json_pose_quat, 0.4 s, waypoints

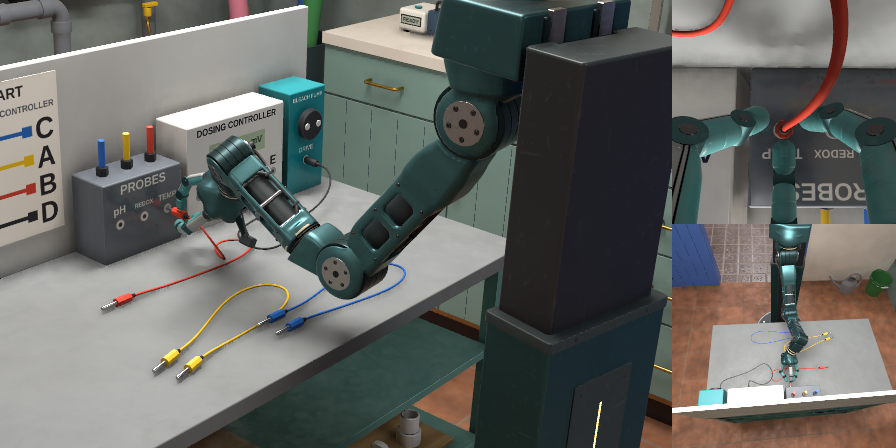R 675 102 74, 80 17 -57, 10 91 41, 24, tips 0 -22 152, 19 11 152, -15 9 150. Base. Camera -918 1075 849, 71 -59 -39, -62 -78 4
{"arm": {"position": [0.675, 0.102, 0.074], "rotation": [0.433, 0.137, 0.875, 0.165], "gripper": 0.024, "thumb": [0.000, -0.022, 0.152], "index": [0.019, 0.011, 0.152], "middle": [-0.015, 0.009, 0.150]}, "base": [0.000, 0.000, 0.000]}

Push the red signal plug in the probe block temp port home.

{"arm": {"position": [0.668, 0.100, 0.069], "rotation": [0.464, 0.139, 0.857, 0.176], "gripper": 0.032, "thumb": [0.000, -0.024, 0.152], "index": [0.021, 0.012, 0.152], "middle": [-0.021, 0.012, 0.152]}}
